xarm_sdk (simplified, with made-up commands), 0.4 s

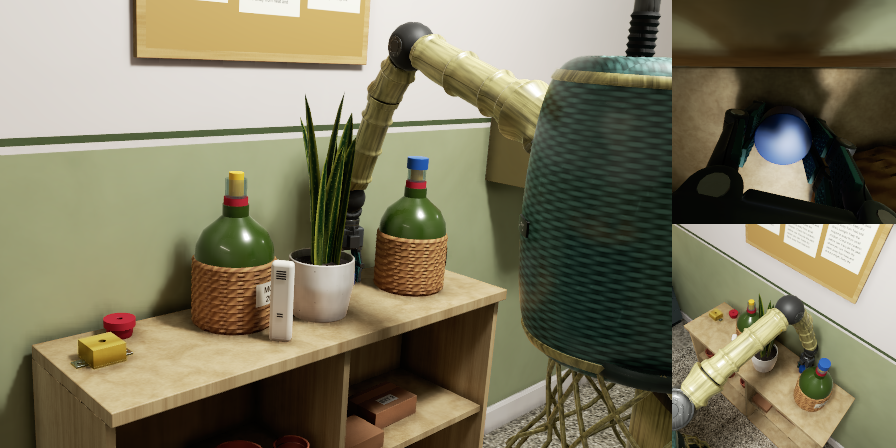R 499 -814 24, 1 0 -100, -88 -47 -1, 57. Camera 490 1202 667, 2 -97 -24, -100 -3 5
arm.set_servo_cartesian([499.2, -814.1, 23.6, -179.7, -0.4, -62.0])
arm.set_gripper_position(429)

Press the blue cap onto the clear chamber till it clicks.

arm.set_servo_cartesian([501.4, -815.6, 67.8, -179.6, -0.2, -62.0])
arm.set_gripper_position(366)
